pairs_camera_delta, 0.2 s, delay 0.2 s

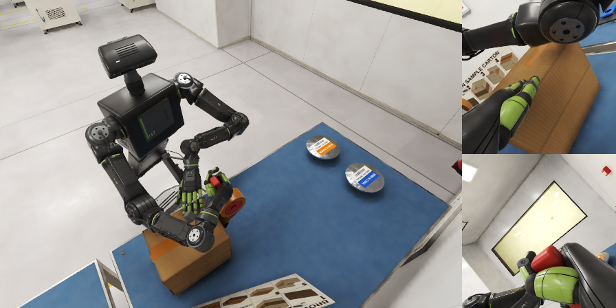R -59 59 819, -31 -71 63, 90 -43 -5, 0, tips 54 67 91, 19 34 75, 5 33 76, -8 28 76, -19 28 76. L -170 190 1016, 4 79 61, -3 -61 79, 30, tips 55 -104 74, 27 -143 98, 5 -154 101, -17 -144 98, -40 -123 85. Base. Camera 1851, -3 -66 -75

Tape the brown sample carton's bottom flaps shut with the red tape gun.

R: position x=-1 y=-21 z=-25 rotation rx=-1.3 ry=-0.9 rz=+1.5 thumb thumb_x=-4 thumb_y=+11 thumb_z=-8 index index_x=+0 index_y=+1 index_z=-3 middle middle_x=+0 middle_y=+0 middle_z=-3 ring ring_x=+0 ring_y=-2 ring_z=-4 little little_x=+1 little_y=-1 little_z=-4 | L: position x=+1 y=+3 z=+7 rotation rx=+2.8 ry=-0.5 rz=+0.0 grip=-15 thumb thumb_x=+0 thumb_y=+0 thumb_z=+0 index index_x=-1 index_y=+1 index_z=+1 middle middle_x=+0 middle_y=+13 middle_z=+13 ring ring_x=-1 ring_y=+0 ring_z=+0 little little_x=+0 little_y=+0 little_z=+0 | base forward=+0 left=+0 turn_left=+0.0
